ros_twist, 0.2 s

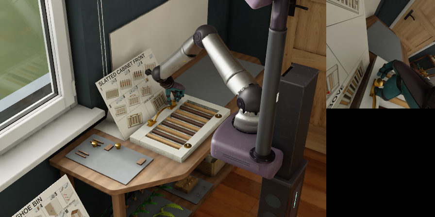R 595 -283 58, 0 0 -100, -12 -99 0, 31, tips 15 24 124, 24 70 126, 7 70 125, -10 40 62, -22 40 56. Base. Camera -540 1453 1382, 47 -69 -55, -83 -56 -1

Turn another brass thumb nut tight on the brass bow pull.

twist: {linear: {x: 0.003, y: -0.001, z: 0.000}, angular: {x: -0.01, y: 0.00, z: 2.05}}
gripper: {position: 0.029}
thumb: {thumb_x: 0.000, thumb_y: 0.000, thumb_z: 0.000}
index: {index_x: 0.000, index_y: 0.000, index_z: 0.000}
middle: {middle_x: 0.000, middle_y: 0.000, middle_z: 0.000}
ring: {ring_x: 0.000, ring_y: -0.002, ring_z: 0.007}
little: {little_x: 0.000, little_y: 0.000, little_z: 0.000}
cmd_vel: {linear: {x: 0.000, y: 0.000}, angular: {z: 0.00}}
